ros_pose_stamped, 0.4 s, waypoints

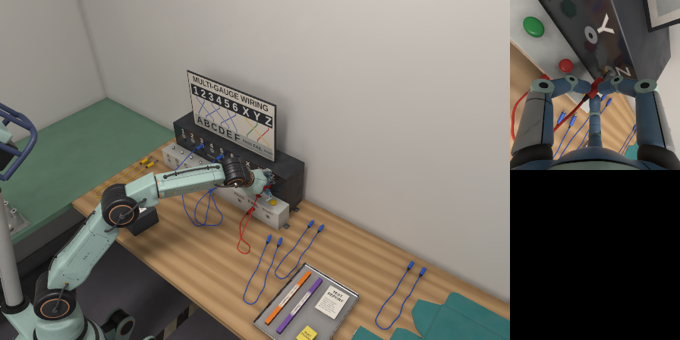R 700 -281 155, 67 -1 -74, 36 -87 34, 14, tips 0 -15 132, 12 7 131, -13 8 132. Base. Camera -168 -976 1186, 58 50 -65, 64 -77 -3
pose: {position: {x: 0.7005, y: -0.2806, z: 0.1553}, orientation: {x: 0.902, y: 0.238, z: 0.346, w: 0.096}}
gripper: {position: 0.0136}
thumb: {thumb_x: 0.0000, thumb_y: -0.0154, thumb_z: 0.1323}
index: {index_x: 0.0118, index_y: 0.0065, index_z: 0.1312}
middle: {middle_x: -0.0135, middle_y: 0.0077, middle_z: 0.1325}
base: {forward: 0.0000, left: 0.0000, turn_left: 0.000}

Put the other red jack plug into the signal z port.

pose: {position: {x: 0.7038, y: -0.2800, z: 0.1576}, orientation: {x: 0.888, y: 0.226, z: 0.386, w: 0.109}}
gripper: {position: 0.0002}
thumb: {thumb_x: 0.0000, thumb_y: -0.0079, thumb_z: 0.1273}
index: {index_x: 0.0077, index_y: 0.0048, index_z: 0.1278}
middle: {middle_x: -0.0060, middle_y: 0.0002, middle_z: 0.1259}
